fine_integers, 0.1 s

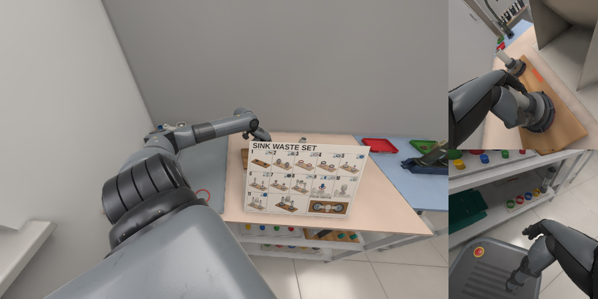R 190 -65 478, -37 37 -85, 90 -9 -43, 96, tips 17 -13 122, 29 106 123, 6 107 125, -18 107 121. L 570 399 904, 1 1 -100, -83 56 0, 44, tips 17 -16 123, 26 -77 125, 6 -77 125, -13 -40 67. Base. Head 54 46. Camera 96 65 1465, 41 56 -72, 81 -59 0
18990,-6539,47814,-19845,-16644,599,9600,1690,-1274,12193,2907,10604,12346,560,10707,12459,-1798,10689,12105,57000,39895,90439,-14682,27670,49,4402,1682,-1620,12347,2624,-7659,12481,560,-7684,12458,-1307,-3989,6667,0,0,0,9430,7998

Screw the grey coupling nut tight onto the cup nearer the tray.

19006,-6558,47809,-19843,-16639,609,9600,1682,-1266,12195,2905,10594,12350,560,10697,12462,-1797,10676,12109,57061,39991,90224,-8353,30225,137,2644,1882,-4620,11547,2524,-6259,12181,560,-6284,12058,-1307,-3989,6378,0,0,1,9404,7990
